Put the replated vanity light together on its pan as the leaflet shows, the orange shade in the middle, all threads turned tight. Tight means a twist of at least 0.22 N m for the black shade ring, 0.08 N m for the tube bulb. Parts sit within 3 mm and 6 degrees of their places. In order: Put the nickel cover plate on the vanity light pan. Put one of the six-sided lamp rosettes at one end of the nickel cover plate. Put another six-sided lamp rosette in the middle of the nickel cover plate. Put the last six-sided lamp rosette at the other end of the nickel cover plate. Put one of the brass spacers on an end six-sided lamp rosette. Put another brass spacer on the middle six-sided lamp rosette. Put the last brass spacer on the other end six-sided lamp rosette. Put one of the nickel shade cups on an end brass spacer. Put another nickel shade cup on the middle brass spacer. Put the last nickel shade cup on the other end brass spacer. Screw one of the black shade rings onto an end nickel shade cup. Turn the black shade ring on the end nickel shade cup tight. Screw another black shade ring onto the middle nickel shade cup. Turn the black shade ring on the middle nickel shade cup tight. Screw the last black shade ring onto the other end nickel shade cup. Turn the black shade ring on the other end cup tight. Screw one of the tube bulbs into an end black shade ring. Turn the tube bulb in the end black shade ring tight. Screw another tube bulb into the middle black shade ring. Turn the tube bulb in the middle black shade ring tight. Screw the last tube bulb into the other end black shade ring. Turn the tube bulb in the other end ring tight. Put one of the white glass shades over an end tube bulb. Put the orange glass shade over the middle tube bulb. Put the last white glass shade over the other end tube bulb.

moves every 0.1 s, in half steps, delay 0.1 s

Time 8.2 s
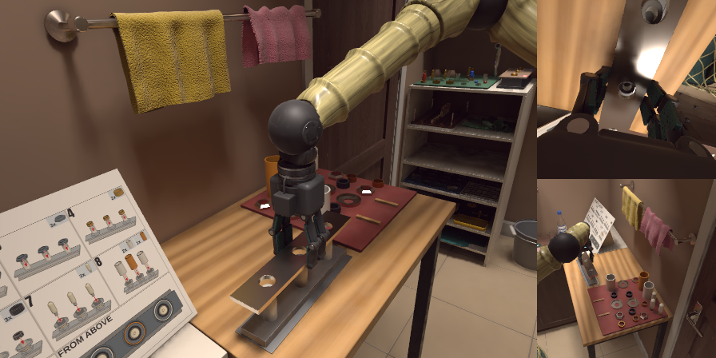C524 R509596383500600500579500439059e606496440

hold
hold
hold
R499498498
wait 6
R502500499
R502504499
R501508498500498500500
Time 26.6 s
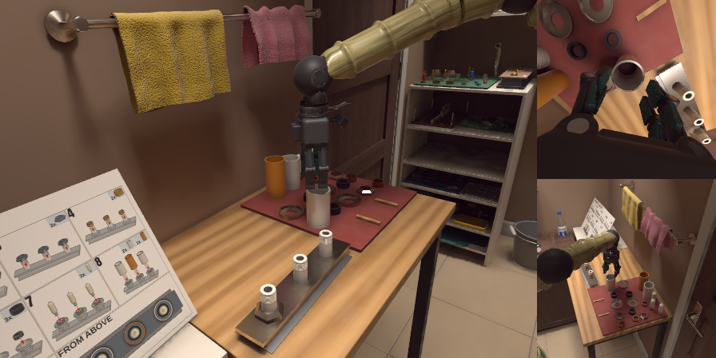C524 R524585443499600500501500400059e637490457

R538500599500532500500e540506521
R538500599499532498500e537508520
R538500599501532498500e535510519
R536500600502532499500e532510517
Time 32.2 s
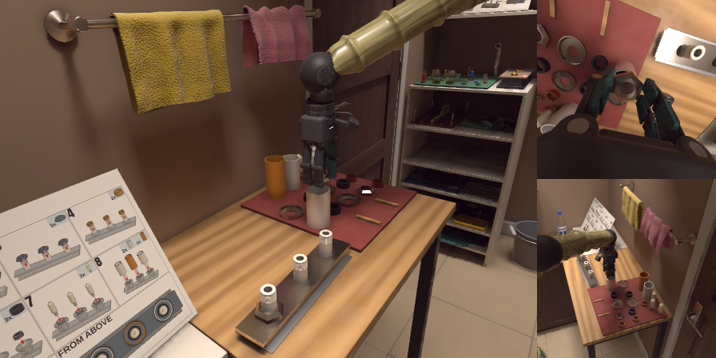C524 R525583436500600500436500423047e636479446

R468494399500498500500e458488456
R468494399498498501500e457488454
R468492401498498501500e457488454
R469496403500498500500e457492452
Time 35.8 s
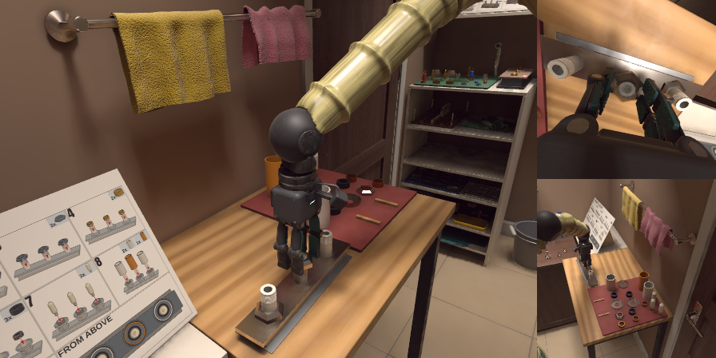C524 R509600383500600500439500421047e605479419

R500510500
R499510498
R499510498
R500510500
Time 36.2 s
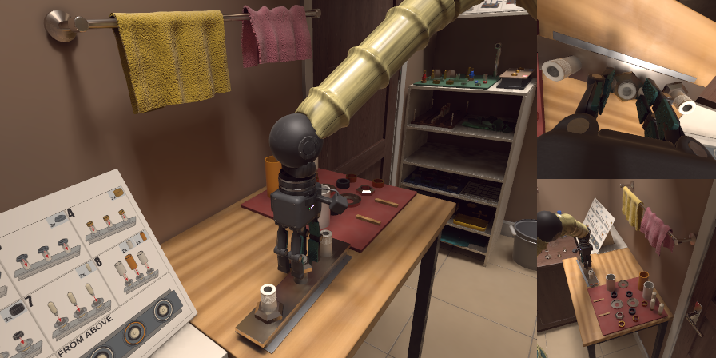C524 R509602383500600500439500421047e604480419

R500508500
R500508500e496508507
R500510500e496510507
R500510500
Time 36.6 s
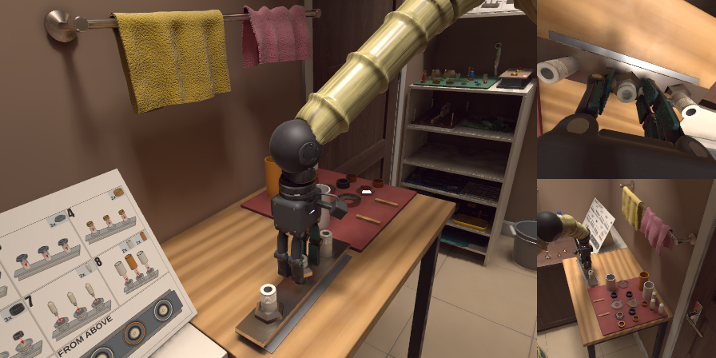C524 R508604383500600500439500421047e603481420

R500510500
R500510500
R500510500
R500510500
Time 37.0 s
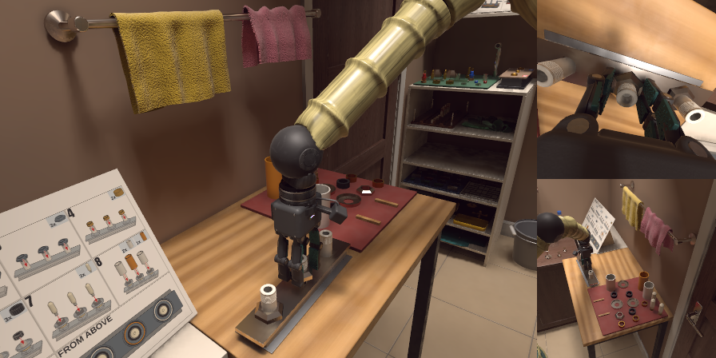C524 R509607383500600500439500421047e602482420

R500510500
R500510500
R500510500
R500506500
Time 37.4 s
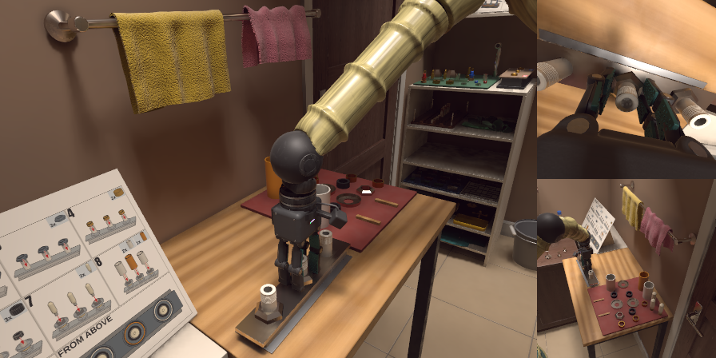C524 R508609383500600500439500421047e601483419

hold
hold
R500502500500500500511
hold
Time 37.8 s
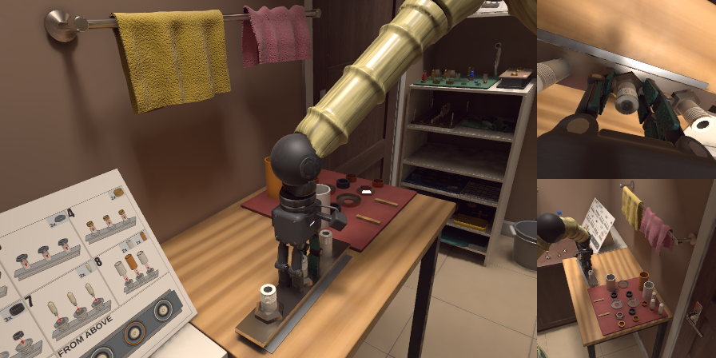C524 R508610383500600500439500421047e600483419

hold
hold
R502498499
hold
hold
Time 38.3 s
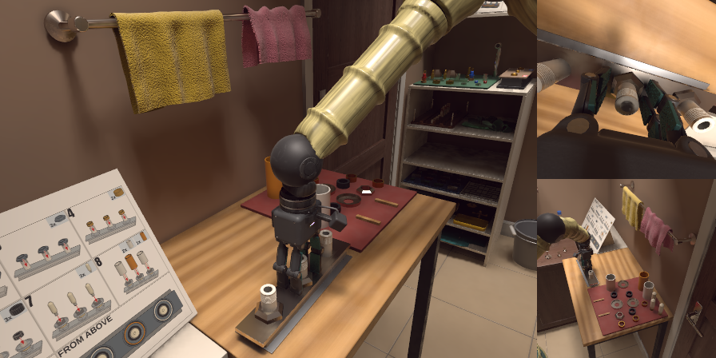C524 R509610383500600500439500421058e600483419

hold
R500474500
R501444502500502500500
R507416510500506500500e541468511
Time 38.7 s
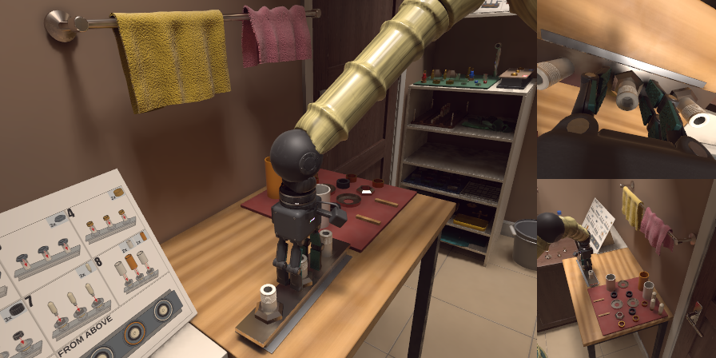C524 R509606383500600500439500421058e601482419

R516406525500512500500e553464516
R526414544499520498500
R537426562499528498500
R546444576500536500500e571466522
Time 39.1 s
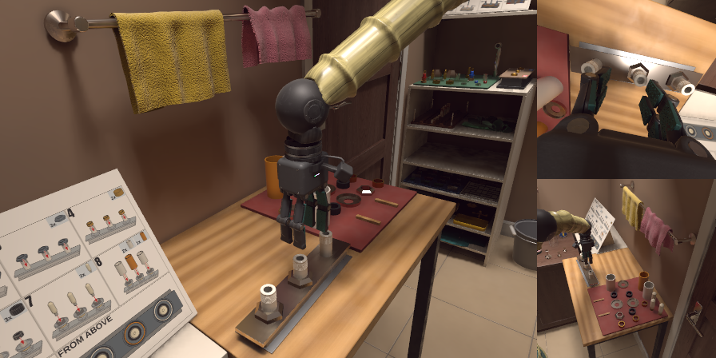C524 R513587391500600500430500429058e613474422

R551464585500540500500e570474525
R553482593500542500500e564478525
R555494594499544498500e559482522
R555502592499544498500e552486520
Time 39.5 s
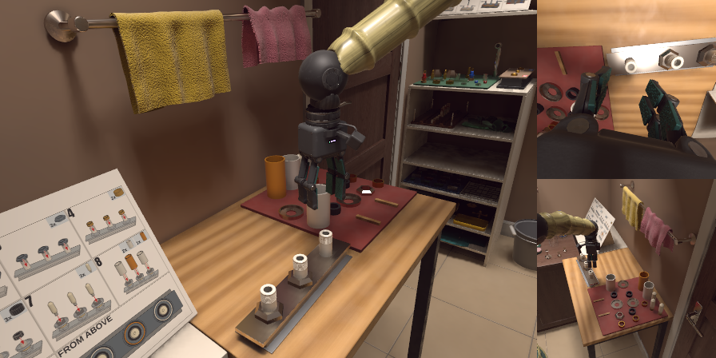C524 R524580410499600500411499454058e628468427

R555510592501542498500e549490517
R555516592502542499500e544492516
R554518590502542499500e540492515
R554520590502542499500e536494514
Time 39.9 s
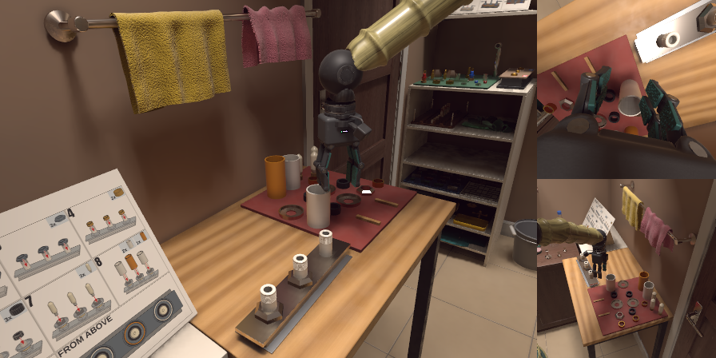C524 R536583431500600500401499485058e640466432

R552520591502542499500e533498513
R554520590499542498500e531500514
R555520592499544498500e527500515
R554520590502542499500e525502515
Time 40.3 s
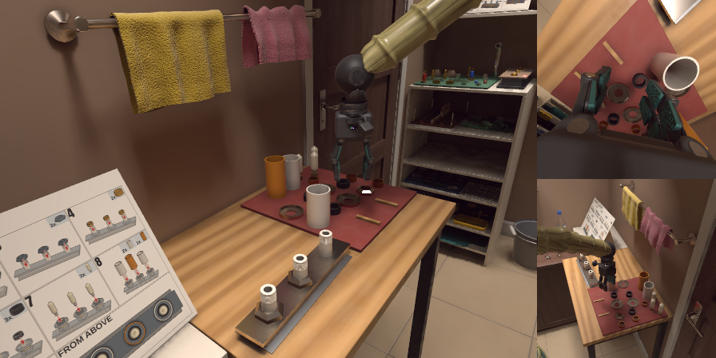C524 R548588451500600499402500518058e648465436

R554522588502542499500e523502514
R551526587502540499500e517506514
R547532580502536499500e509510516
R538544564502530499500e499514517
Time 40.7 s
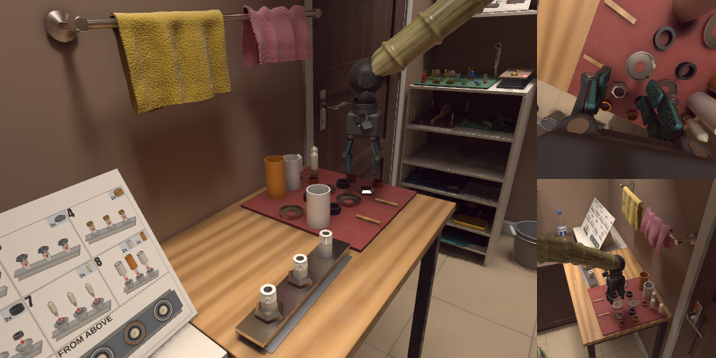C524 R560593471499600499412500548058e653466440

R526552544502522499503e488516516
R515548523502512499500e481516512
R507540508e482514510
R502522499
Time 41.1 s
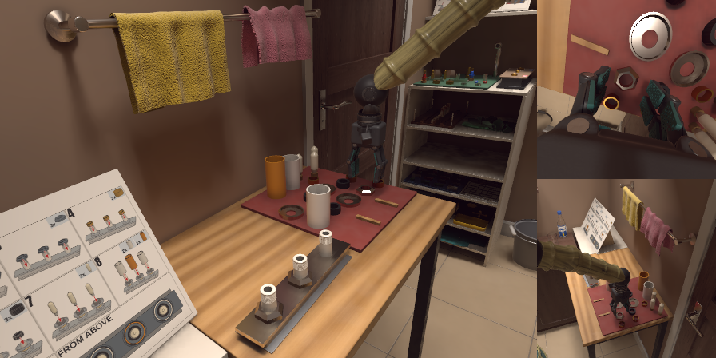C524 R565604479500600499420500560061e652470444

R499506498
hold
hold
hold
hold
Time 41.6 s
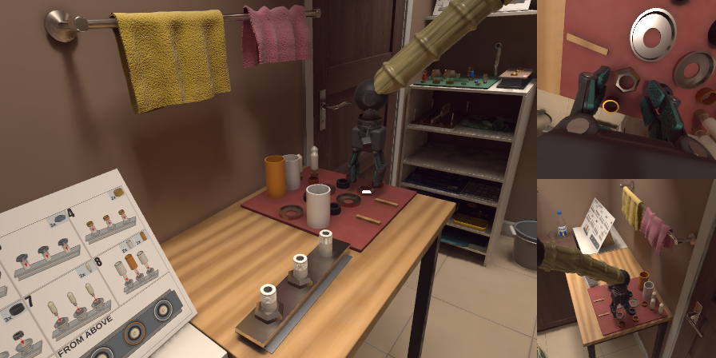C524 R565605479500600500420500560061e651471444

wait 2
R500518500500502500500
R501536502
R501540502
R500530500
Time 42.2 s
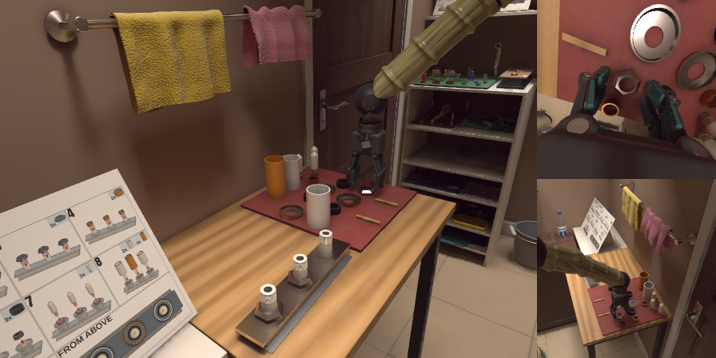C524 R565610479500600500420500560061e649472445

R501516498
hold
hold
R500498500500500500472
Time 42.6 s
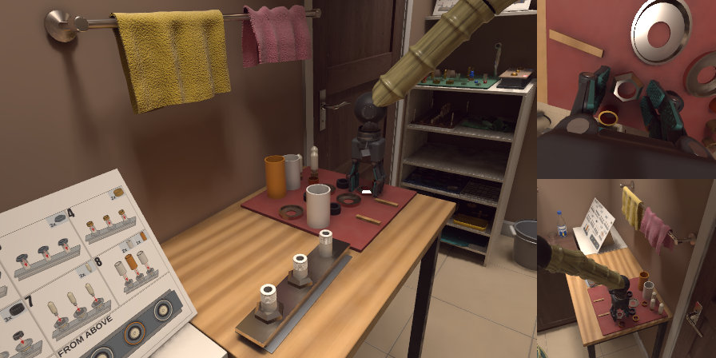C524 R565614479500600500420500560061e646474446

hold
hold
hold
hold
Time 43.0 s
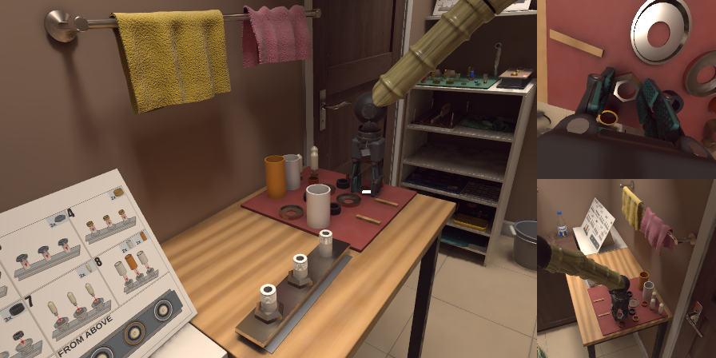C524 R565614480500600500420500560047e647474446

hold
R498474499e513492496
R496448495e524482489
R490426482500498500500e527472477
R481418466500494500500e522466468
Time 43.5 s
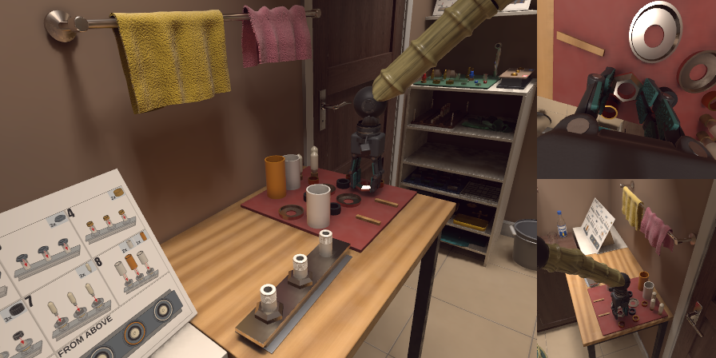C524 R565608479500600500420500560047e649472445

R471424446499490498500e510468464
R463436432499486498500e499472463
R457454421500484500500e489478464
R453468414500484500500e480482466
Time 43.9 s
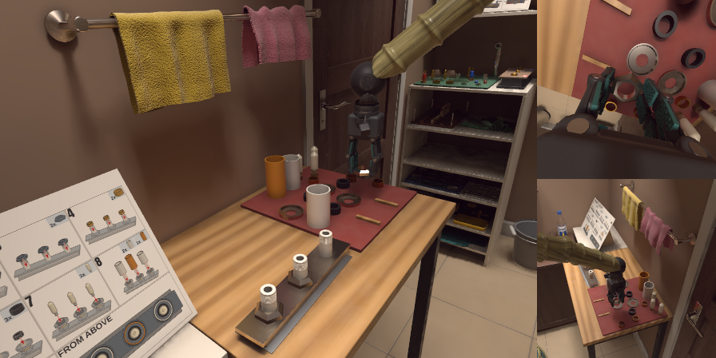C524 R559592468500600500416500554047e652465437

R451478412500484500500e472488469
R450486411498482501500e468490470
R452492410498482501500e467494472
R452494410498482501500e464496471
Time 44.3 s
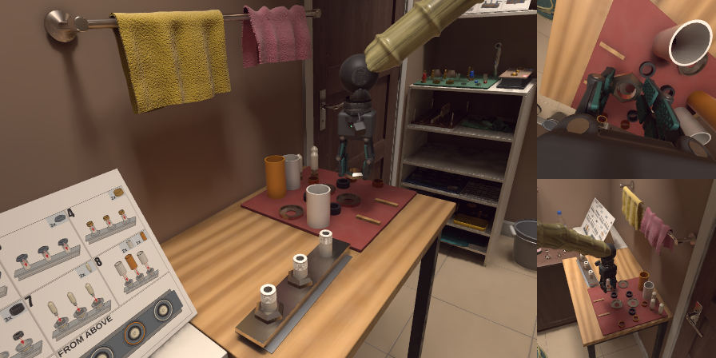C524 R549587449500600500410500543047e646461429

R452496410498484501500e462498472
R450496409498484501500e460500472
R450496409500482500500e460500470
R450496411500482500500
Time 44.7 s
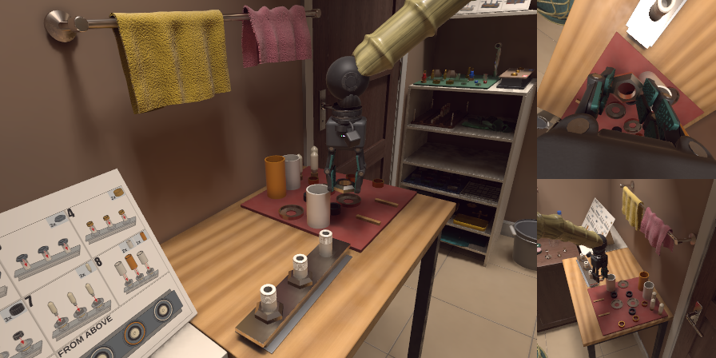C524 R538586429500600500405500531047e637461422

R453500414498484501500
R457508419498484501500e459508475
R463522434499486502500e459514481
R472536450499490502500e460516485
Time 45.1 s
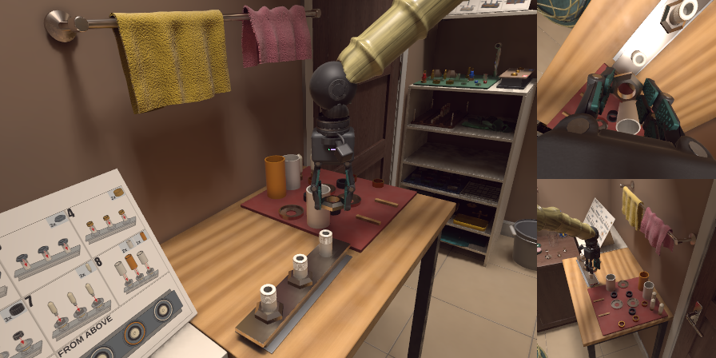C524 R528586410501600500402501518047e627461414

R484540469e467516493
R495534489500498500500e477512501
R499520498
hold
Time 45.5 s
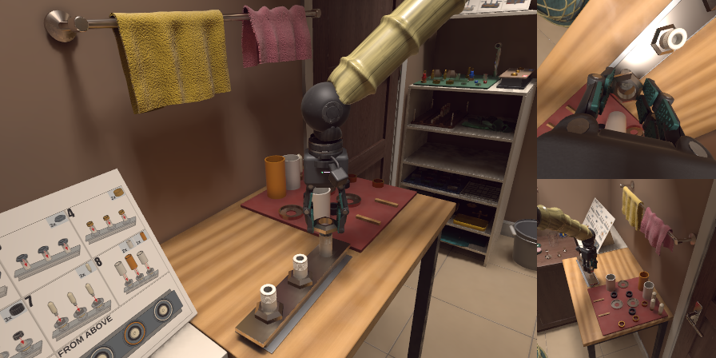C524 R524594403500600500401500513047e619464412

hold
hold
hold
hold
hold
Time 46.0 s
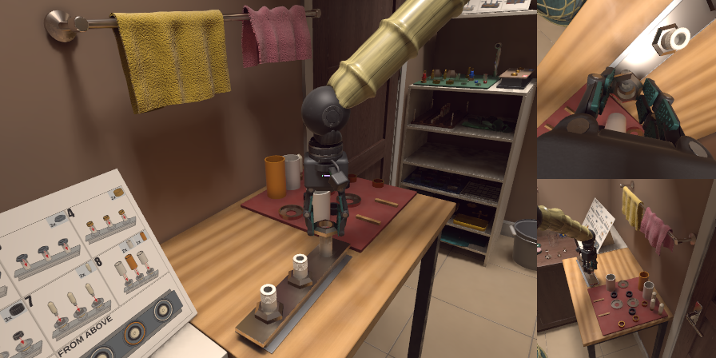C524 R524595403500600500401500513047e619465412

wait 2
R500502500
R500506500
R502508499
R502510499
R500510500
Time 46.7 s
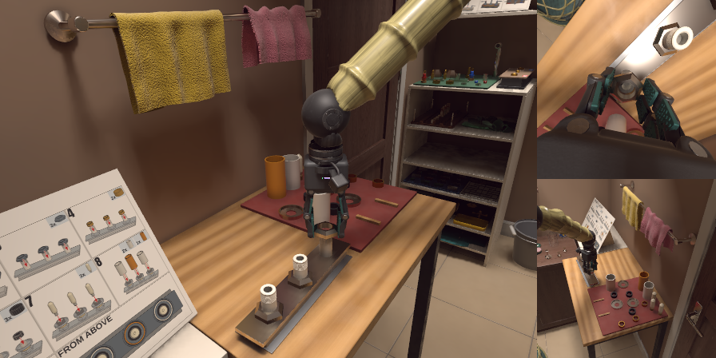C524 R524597403500600500401500513047e618465412

R499508498
R499508498
R500510500
R500510500
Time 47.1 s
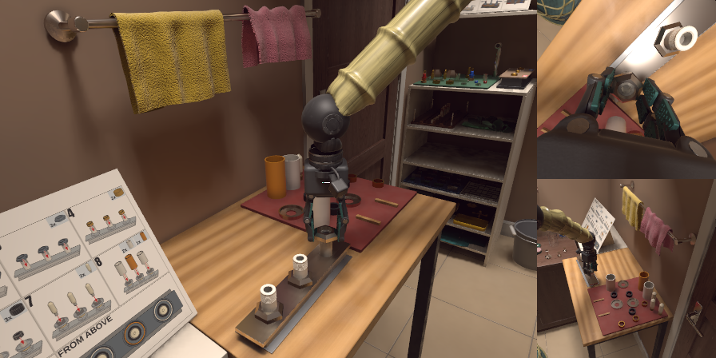C524 R524599403500600500401500513047e617466412

R500510500
R500510500
R500510500
R500510500
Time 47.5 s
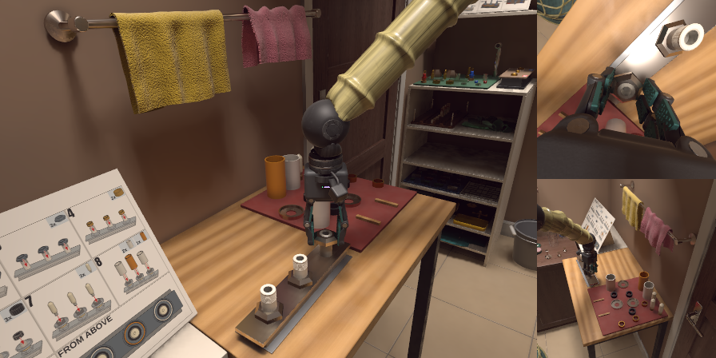C524 R524601403500600500401500513047e616467412

R501508498
R501512498
R500510500
R500508500
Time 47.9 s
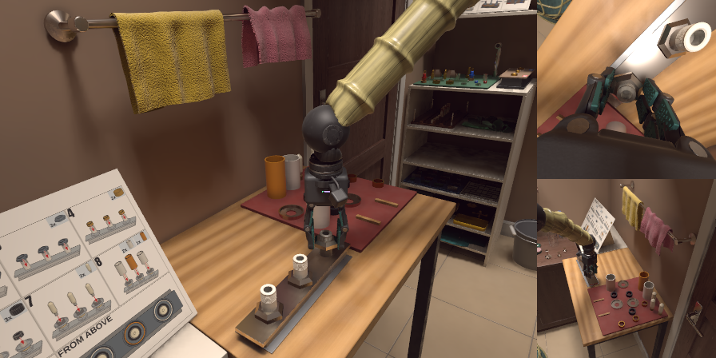C524 R524604403500600500401500513047e615467412

R500508500
R499510498
R499510498
R500510500e498506507
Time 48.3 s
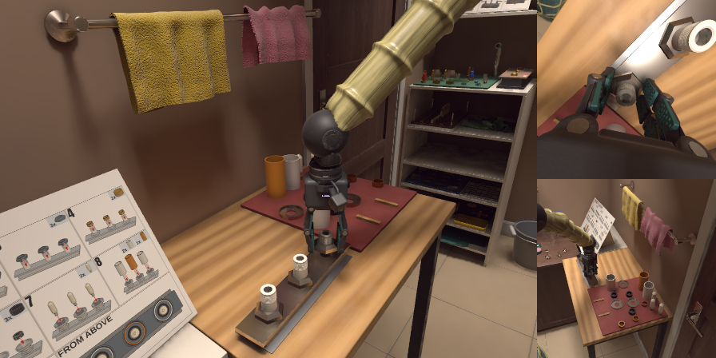C524 R524606403500600500401500513047e613468412

R500510500
R500510500
R502510499
R502510499
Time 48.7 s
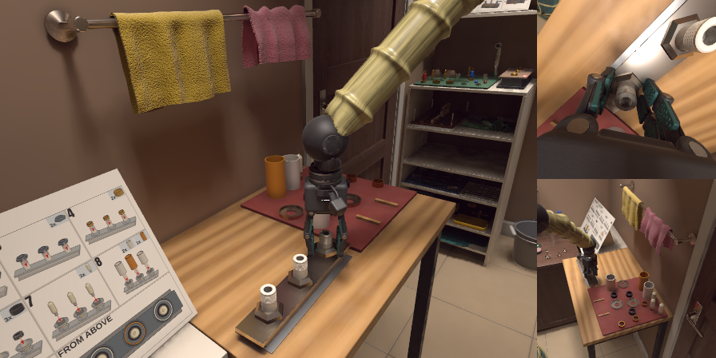C524 R524608403500600500401500513047e612470412

R500510500
hold
R499502498
hold
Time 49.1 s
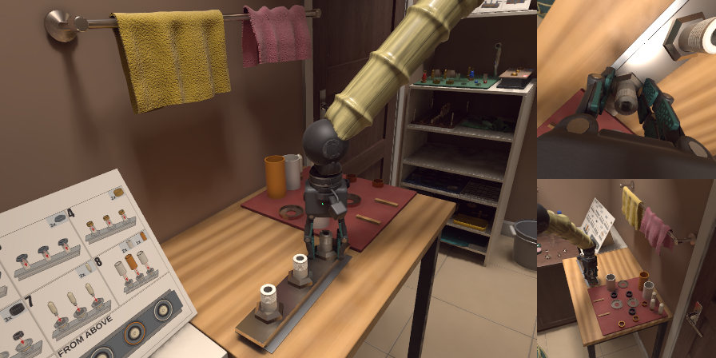C524 R524610403500600500401500513047e611470412

R500500500
hold
R500500500500500500511
hold
hold
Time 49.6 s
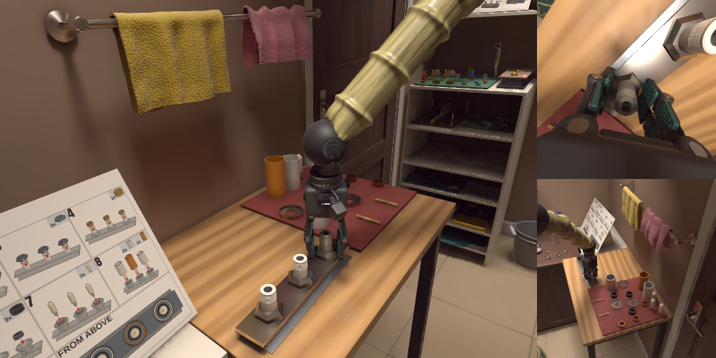C524 R524610403500600500401500513053e611470412

R500500500
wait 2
R501474502
R504446505500498500500
R513424517500496500500e553472516
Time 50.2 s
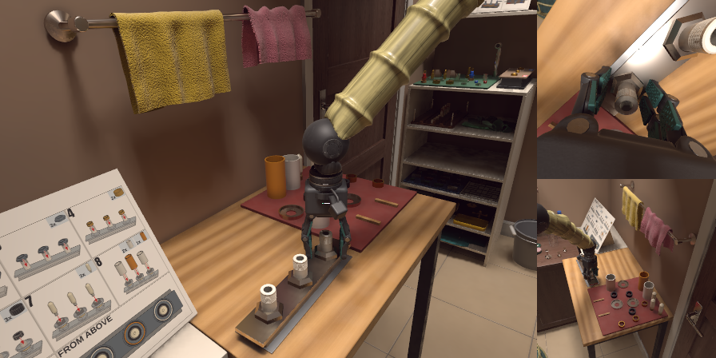C524 R524608403500600500401500513058e612469412

R522416533500494500500e567472528
R533426555500488500500e573478541
R542442571500484500500e576486550
R549464581499484498500e571496556
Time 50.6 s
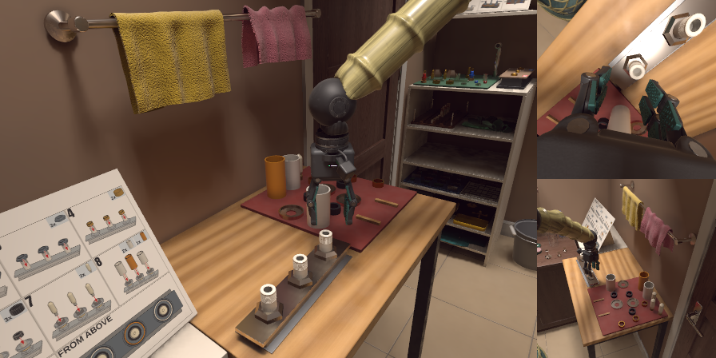C524 R529591410500600500400500507058e626463418

R553480586499482498496e568504559
R556492590500482500500e566510560
R557500592500482500500e566514560
R556508590501482498500e559520557
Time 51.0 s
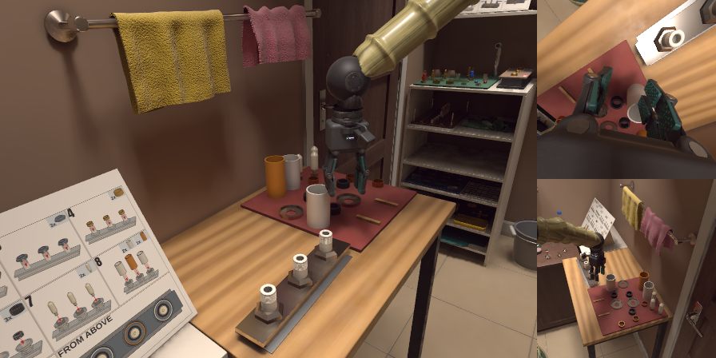C524 R540586429499600499400499494054e642464431

R556512588501480498500e558524556
R556514588502480499500e559524551
R556514588500482500494e559526549
R556514590500482500500e559528549
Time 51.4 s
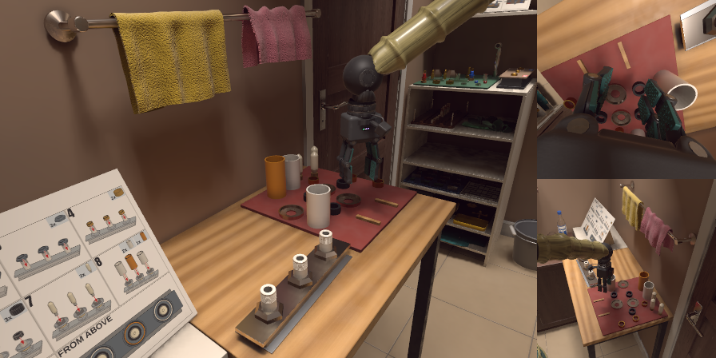C524 R553588449500600500402500479054e656469444

R554514590502482499500e557530545
R556512588501482498500e557532543
R556514588501482498500e556534542
R552520584502482499500e551534537
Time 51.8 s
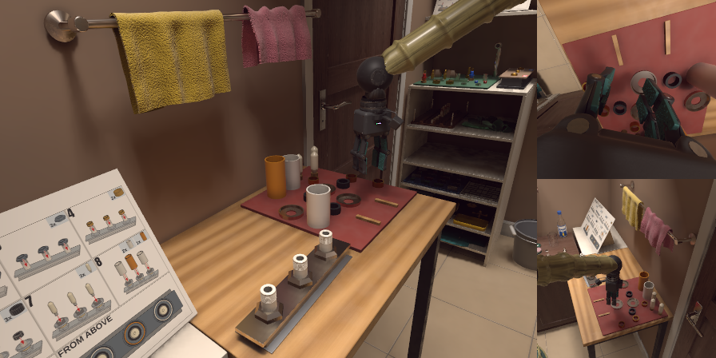C524 R565591469500600499406499466048e670476455

R548526577502484499500e544536535
R537538562502488499500
R528548546502490499500
R513548523
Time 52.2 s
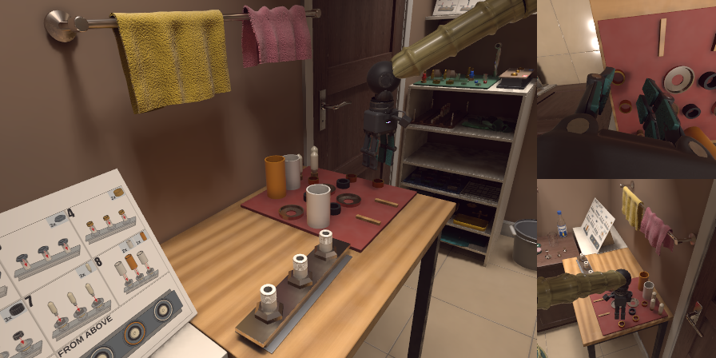C524 R575597486500600499411499454048e680484463

R504538507
R502522499
R499506498500500500500
hold
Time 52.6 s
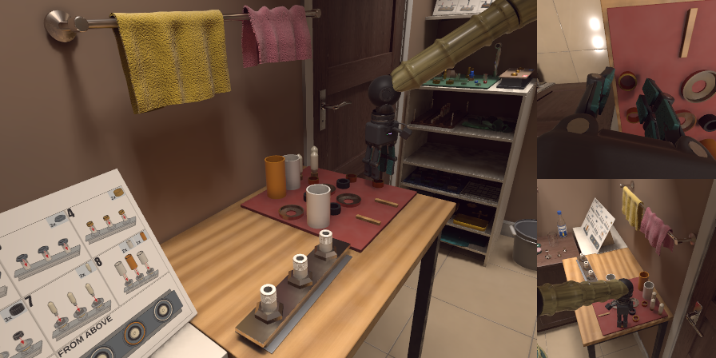C524 R577605489500600500412500452048e679487465

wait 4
R499498498
hold
R499498498
hold
hold
hold
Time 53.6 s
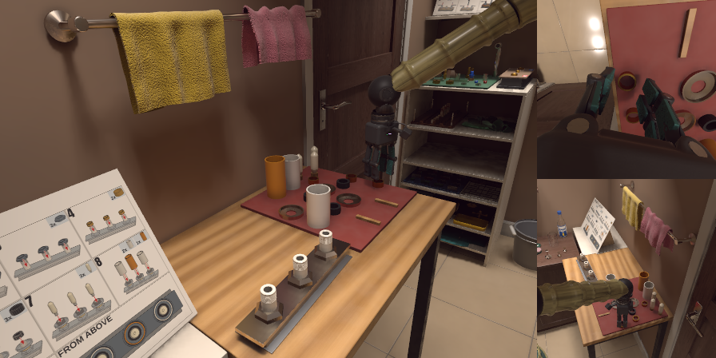C524 R577605489500600500412500452048e679487465

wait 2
R499516498e496510507
R497532497e488514510
R498534499e486512508
R500528500e490510507
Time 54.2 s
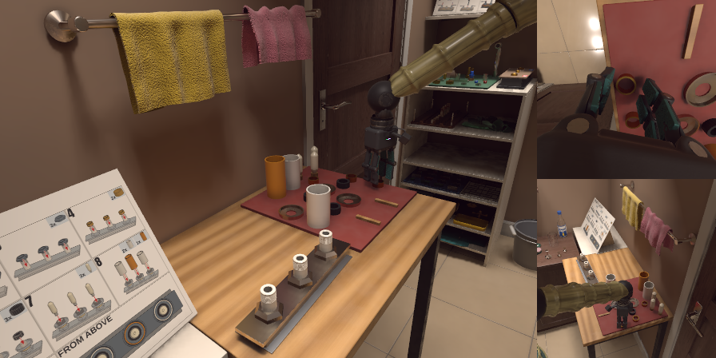C524 R577610489500600500412500452048e677489466

R501514498e495506504
Re498502501
hold
R500500500500500500472
R500500500
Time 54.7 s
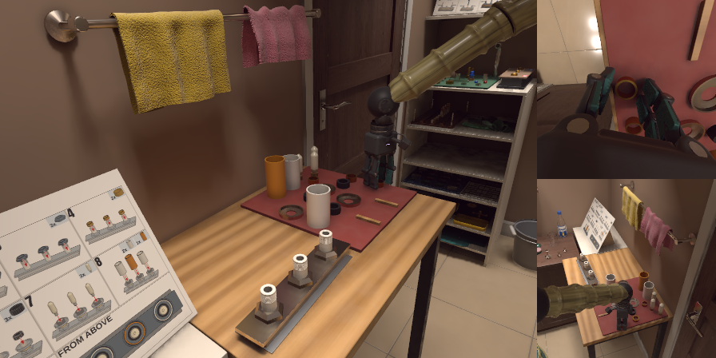C524 R577612489500600500412500452048e676490467

hold
hold
hold
hold
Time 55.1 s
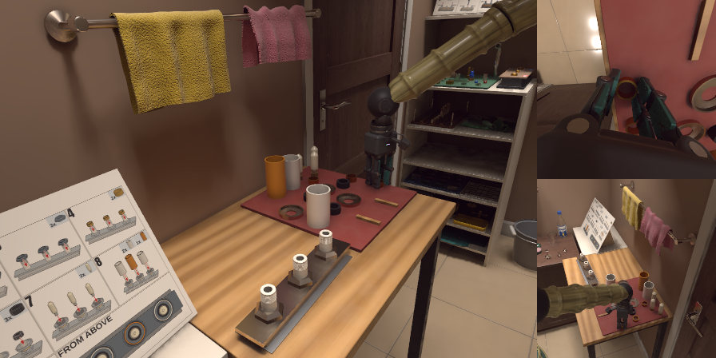C524 R577613489500600500412500452031e676490467

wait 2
R497472497
R496444493e514480485
R484424475e512472478
R472418456e498464471
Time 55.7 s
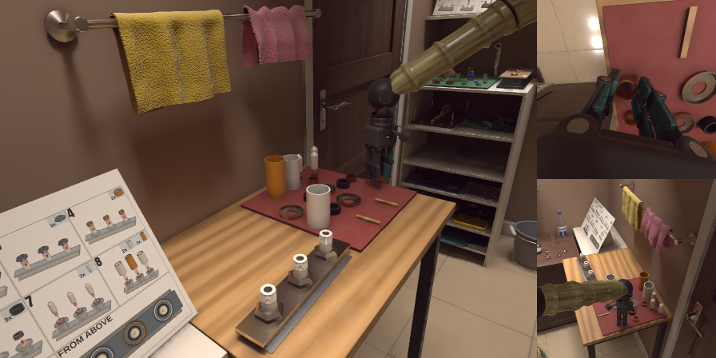C524 R576605488500600500412500452031e678488466

R456430438e480462468
R448446424e463464467
R443466415e452468466
R442476411e448472467
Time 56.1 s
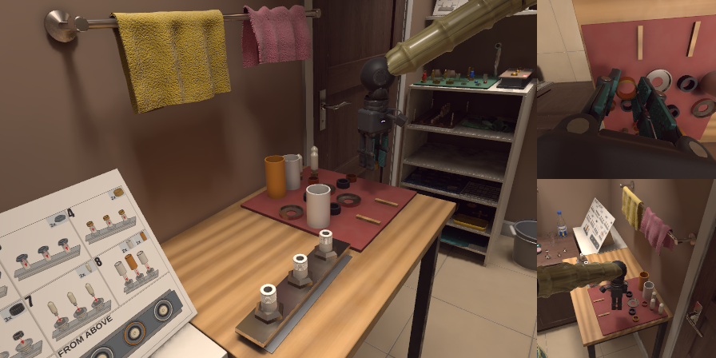C524 R567591473500600500412500452031e674480459

R440486411e444476467
R439488410e440480466
R439492410e440482466
R439492410e439484464
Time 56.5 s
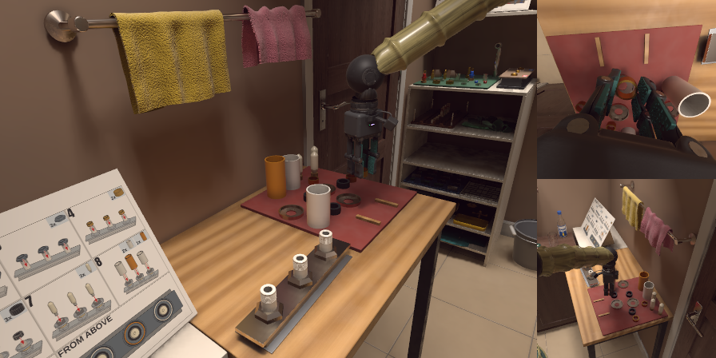C524 R554588453501600500412501452031e661474451

R439492410e439486462
R439490410e438486460
R439490410e437488458
R439492410e439490456
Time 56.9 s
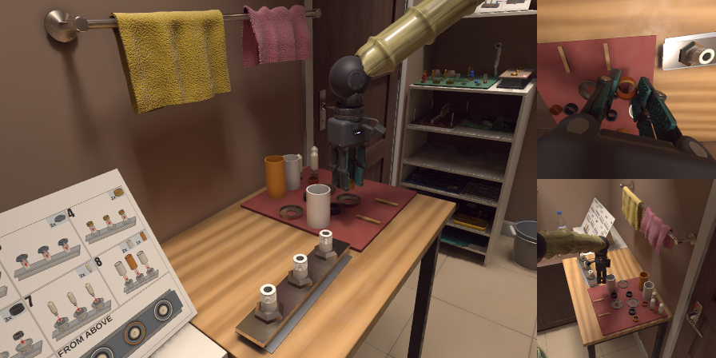C524 R540586433501600500412501452031e647470442

R439492410e439494456
R440492411e440496453
R440490411e441496451
R440490411501500502500e441498451
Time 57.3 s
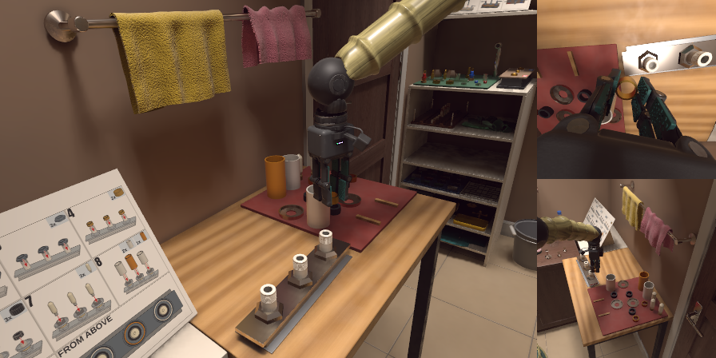C524 R527584413501600500412501452031e632468431

R439492410e441502451
R439494410e443504448
R442492411e444506446
R442490411e444508446
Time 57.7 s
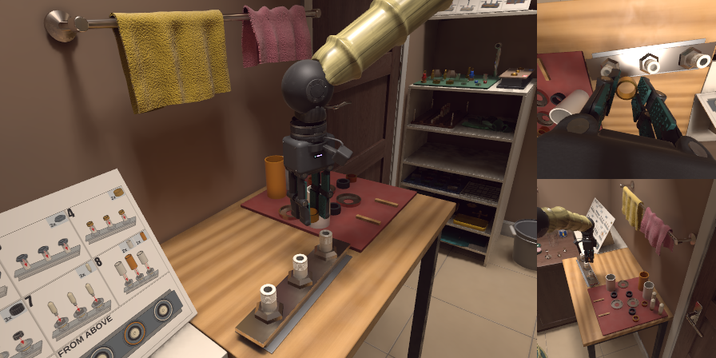C524 R514583394501600500412501452031e619469419

R440492411e443512444
R441498413e445514443
R447508420e447518449
R453520426e449522455
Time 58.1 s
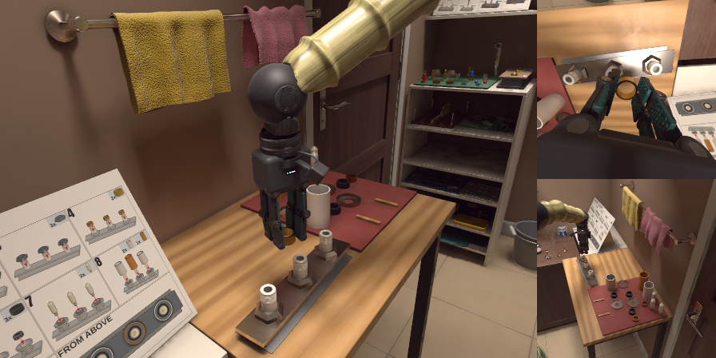C524 R501582374501600500412501452031e606471406

R462536444
R474548462
R487548479
R496538493
